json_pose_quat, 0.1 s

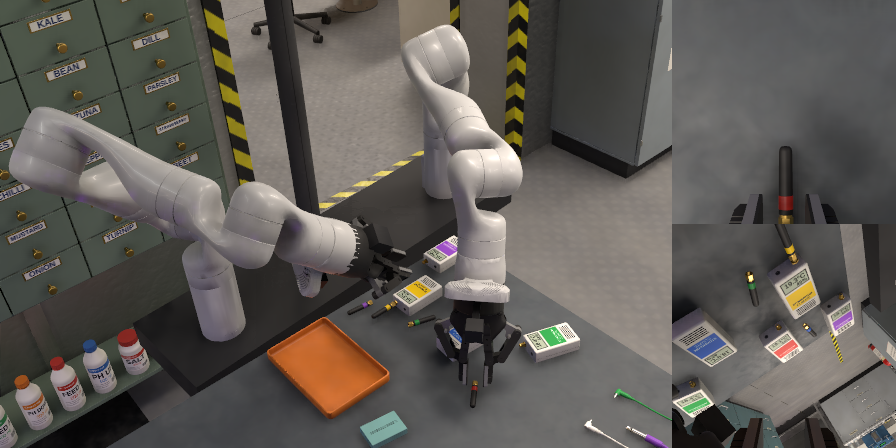R 484 -221 189, 0 75 -67, -81 39 44, 24. L 624 -194 38, 22 -30 -93, -80 -60 0, 24. Camera 1182 -837 971, -65 47 -60, 65 76 -10
{"right": {"position": [0.484, -0.221, 0.189], "rotation": [0.184, -0.414, 0.813, 0.365], "gripper": 0.024}, "left": {"position": [0.624, -0.194, 0.038], "rotation": [0.087, 0.878, -0.439, 0.171], "gripper": 0.024}}

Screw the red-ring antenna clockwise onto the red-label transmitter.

{"right": {"position": [0.485, -0.221, 0.190], "rotation": [0.209, -0.470, 0.783, 0.350]}, "left": {"position": [0.625, -0.198, 0.028]}}
